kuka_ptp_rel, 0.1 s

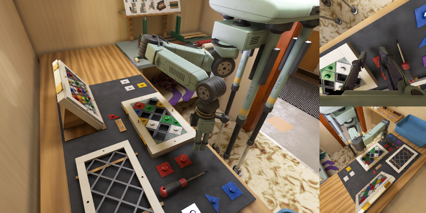R joints 23 104 -85 124 -75 86 -52, 523 254 87, -1 -1 -100, 46 89 -1, 34. Torso joints 618. Base. Camera 887 592 622, -38 -69 -61, -89 46 3

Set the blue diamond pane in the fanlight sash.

PTP_REL {A1 -3.77, A2 0.21, A3 -0.63, A4 -2.49, A5 0.04, A6 -0.02, A7 1.20}
